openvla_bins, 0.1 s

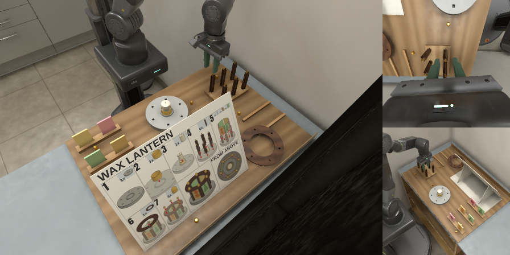R 74 -227 866, -1 56 83, -70 -60 39, 32. Base. Camera 760, 1 -56 -83

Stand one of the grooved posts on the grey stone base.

129 129 132 128 129 130 74 128 128 128
